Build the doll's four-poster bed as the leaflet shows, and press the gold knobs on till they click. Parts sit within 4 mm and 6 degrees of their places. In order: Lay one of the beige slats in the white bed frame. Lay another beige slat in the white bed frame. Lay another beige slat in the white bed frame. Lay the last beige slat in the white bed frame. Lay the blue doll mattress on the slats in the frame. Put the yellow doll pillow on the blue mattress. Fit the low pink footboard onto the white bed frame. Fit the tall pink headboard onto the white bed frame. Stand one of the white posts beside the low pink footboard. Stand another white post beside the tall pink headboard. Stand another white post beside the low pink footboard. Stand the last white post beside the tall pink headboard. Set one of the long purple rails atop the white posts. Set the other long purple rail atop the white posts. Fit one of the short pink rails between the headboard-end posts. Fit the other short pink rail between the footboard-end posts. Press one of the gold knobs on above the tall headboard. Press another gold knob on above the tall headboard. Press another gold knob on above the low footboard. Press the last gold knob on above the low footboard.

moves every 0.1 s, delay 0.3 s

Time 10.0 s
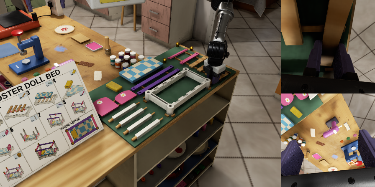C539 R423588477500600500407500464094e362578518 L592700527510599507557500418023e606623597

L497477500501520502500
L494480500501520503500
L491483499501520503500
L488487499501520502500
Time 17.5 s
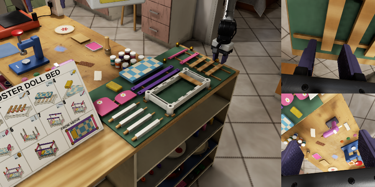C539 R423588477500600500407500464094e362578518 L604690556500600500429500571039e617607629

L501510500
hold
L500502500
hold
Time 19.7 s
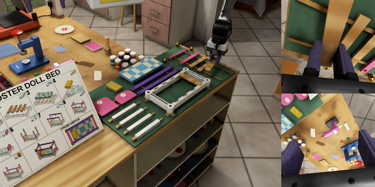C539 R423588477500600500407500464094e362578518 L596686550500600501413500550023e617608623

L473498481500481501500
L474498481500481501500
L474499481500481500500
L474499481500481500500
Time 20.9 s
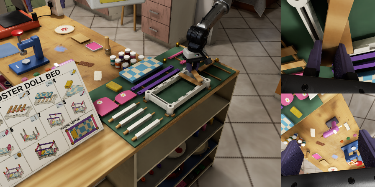C539 R423588476500600500407500464094e362578518 L563684526500600500405500468023e606613593

L474499481500481500500
L476501483500482500500e483504479
L484509489500487500500e487504485
L492515494499493500500
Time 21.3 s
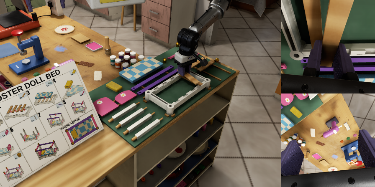C539 R423588477500600500407500464094e362578518 L552683518500600500418500442023e600616583

L498513499
hold
L500500500500500500500
hold
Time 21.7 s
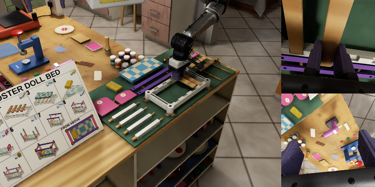C539 R423588476500600500407500464094e362578518 L546687514500600500429500430023e594618577

L500500500
L500503499
L501507499
L500509500501499500500
L500508500
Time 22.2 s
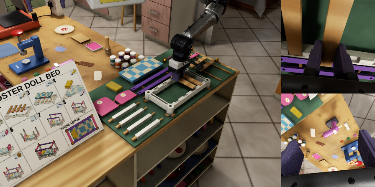C539 R423588477500600500407500464094e362578518 L546688514500600500429500430023e594619577

L500506500500500500500
L500505500
hold
L500501500
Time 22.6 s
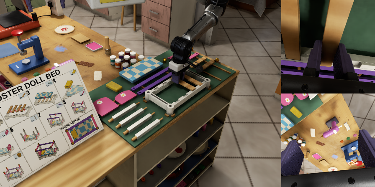C539 R423588477500600500407500464094e362578518 L546691514500600501429500429023e593620576

hold
hold
L500500500500500500514
L500500500500500500513
hold
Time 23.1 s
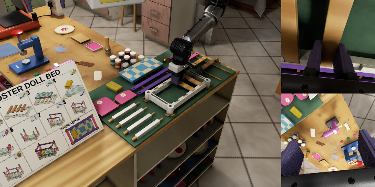C539 R423588477500600500407500464094e362578518 L546692514500600501429500430023e593621576

hold
hold
hold
hold
hold
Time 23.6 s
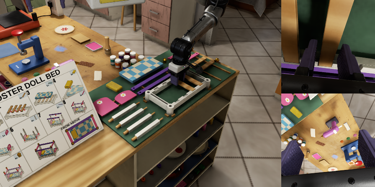C539 R423588477500600500407500464094e362578518 L546692514500600501429500430036e593621576

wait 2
L501487501
L503475503500502500500
L510477509500508500500
L515489515500515500503
L519496521500518500500
L520499522500519500500
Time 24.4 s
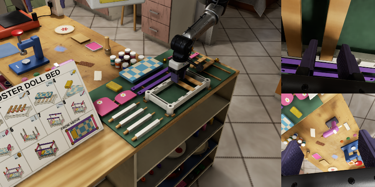C539 R423588477500600500407500464094e362578518 L546687515500600500428500430036e594619577

L522499522501519500500e516491521
L522499522501519500500
L522499522500519500500
L521500522500519500500
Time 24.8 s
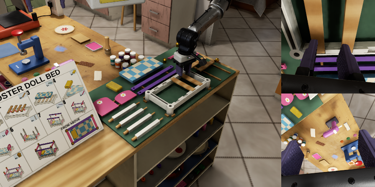C539 R423588477500600500407500464094e362578518 L554684522500600500414500449036e601616585

L521500522500519500500
L521499522500519500500
L521499522500518500500
L521500522500518500500
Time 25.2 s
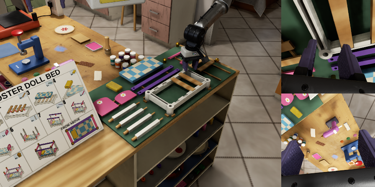C539 R423588477500600500407500464094e362578518 L563684531500600500403500475039e608613595

L521500522500519500500
L521499522500519500500e509490526
L521499522500518500500
L522499522501518500500
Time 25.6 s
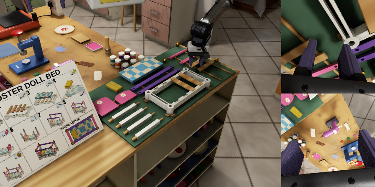C539 R423588477500600500407500464094e362578518 L572683541500600500400500502039e612611606

L521500523501519500500
L521499522500519499500
L521499522500519499500
L521500522500519500500
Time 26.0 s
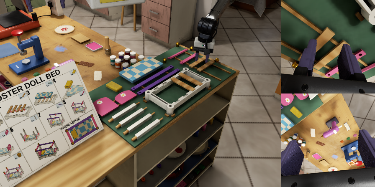C539 R423588476500600500407500464094e362578518 L581683550500600500404500529039e616607618

L521500521500519500500
L519502520500518500500
L513508513500513500500
L506513506500508500500
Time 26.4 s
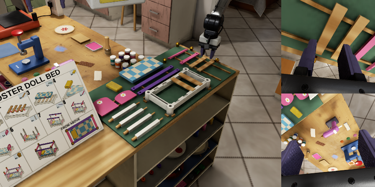C539 R423588476500600500407500464094e362578518 L589683559500600500416500554039e618606629

L501510501500504500500
hold
hold
hold
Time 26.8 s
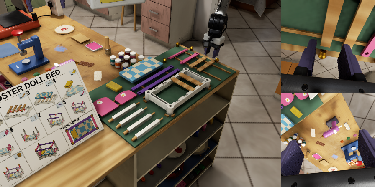C539 R423588477500600500407500464094e362578518 L595686565500600500428500570039e618605636

L500511500
L500523500
L500528501
L500523500
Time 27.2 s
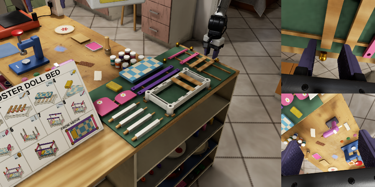C539 R423588477500600500407500464094e362578518 L595687565500600500429500571039e618606636

L500517500e499504491
L500510500
L500504499
hold
